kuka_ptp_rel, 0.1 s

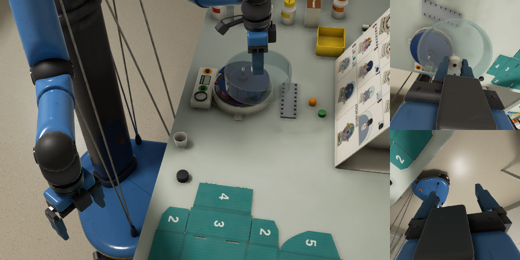R joints 34 8 102 0 -110 -34, 412 -442 144, 0 0 -100, 0 -100 0, 94. L joints -11 3 116 0 -114 49, 446 147 185, 8 -2 -100, 62 -78 7, 32. Torso joints 833. Base. Camera 1046 -717 1113, -47 48 -75, 75 66 -5

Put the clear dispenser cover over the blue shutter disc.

R: PTP_REL {A1 -0.01, A2 0.04, A3 -0.08, A4 0.00, A5 0.02, A6 0.01}
L: PTP_REL {A1 1.23, A2 -3.20, A3 2.75, A4 0.06, A5 0.30, A6 -1.46}
L: GRIP(22.4)
